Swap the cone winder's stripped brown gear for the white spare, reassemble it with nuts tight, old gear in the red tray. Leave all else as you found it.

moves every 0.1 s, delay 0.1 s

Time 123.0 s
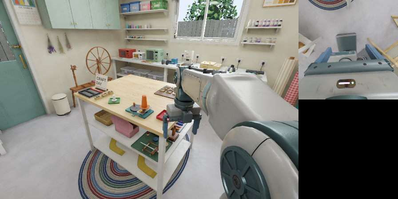C526 R529593355500600500598500518110e529529267 E490526

hold
B502500503
B507500511
B515500522
B523501535
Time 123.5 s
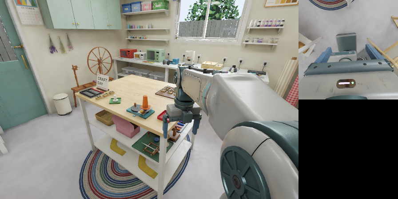C526 R529593355500600500598500518110e529529266 E490526

R499500501 B530501546
B536502555
R499500500 B542502562
B547503570
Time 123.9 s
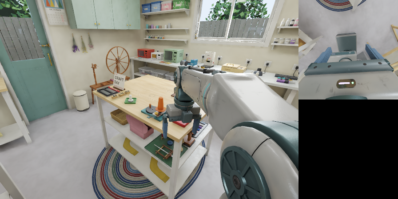C526 R529593355500600500598500518110e530529265 E490526

B552504576
R499500501 B554504581
B556504583
R499500500 B557505584
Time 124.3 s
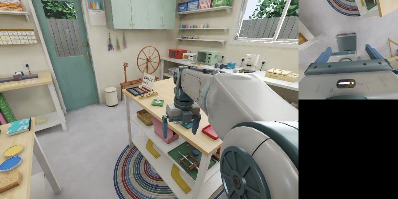C527 R528593355500600500598500518110e530529264 E490526

B557505585
B556505582
B553504576
B550504572
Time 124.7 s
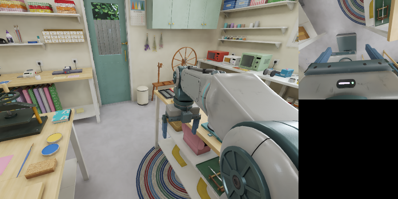C526 R528593355500600500598500518110e530529264 E490526

B546503566
B541503559
R501500500 B534502549
B527502540
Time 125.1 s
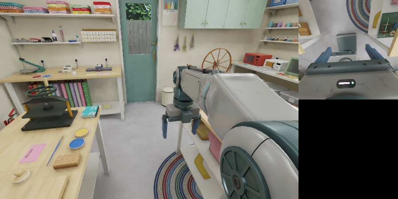C527 R528593355500600500598500518110e530529265 E490526

B520501529
B513501519
R501500499 B506501508
B505501501
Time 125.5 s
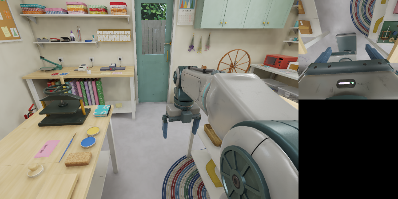C527 R529593355500600500598500518110e529529267 E490526

B510501497
R500500501 B519501493
B528501488
B536500482
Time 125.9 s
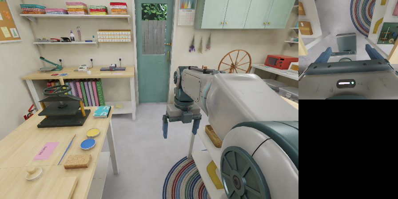C526 R529593355500600500598500518110e529529266 E490526

B543500477
B550499474
B556499472
B561498469
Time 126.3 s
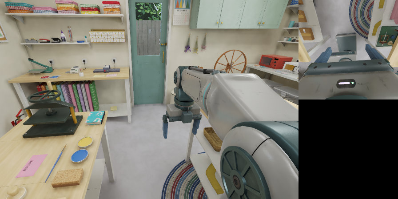C526 R529593355500600500598500518110e530529264 E490526

B565498468
R501500500 B569497467
B573497468
B575497468
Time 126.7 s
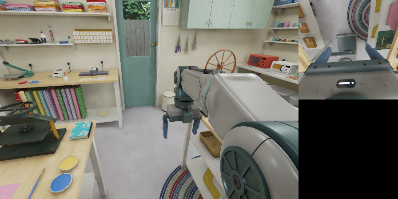C526 R529593355500600500598500518110e530529263 E490526

B577497469
B577496468
B576496468
B574496470
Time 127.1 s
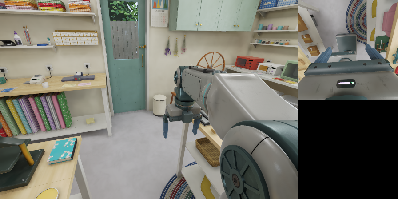C526 R530591356501600501598499518110e533529267 E490526

B572497475
B568497477
B564498479
R501502502 B560498482
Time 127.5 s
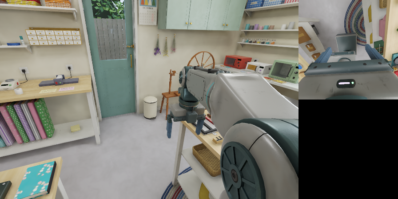C526 R534592356500600500598500518110e535529266 E490526

B554498482
B546498482
B539498486
R500501500 B532498490
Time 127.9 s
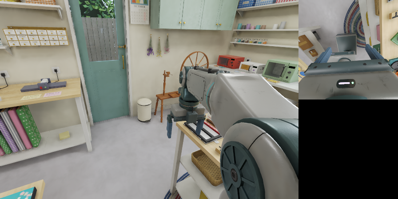C526 R534592355500600500598500518110e535529266 E490526

B525499493
B516499497
B508499500
B502499497
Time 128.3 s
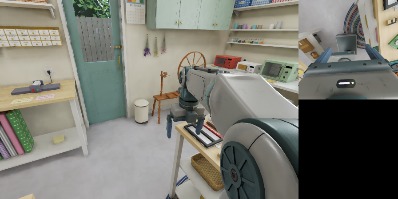C526 R534592355500600500598500518110e535529268 E490526

B500499491
B500499481
B501499472
R502501501 B501499464
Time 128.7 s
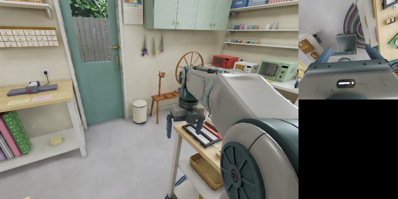C526 R534592356500600500598500518110e535529269 E490526

R502501501 B502499459
R502501501 B502499452
B502499446
B502499441
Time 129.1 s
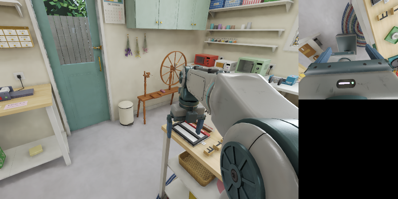C526 R534592356500600500598500518110e535529268 E490526

R502501500 B502499435
B502499430
B502499425
R502501501 B502499421
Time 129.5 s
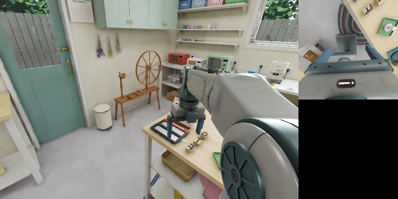C526 R534592355500600500598500518110e534529268 E490526

B502498417
B502498414
B502498407
B503498410
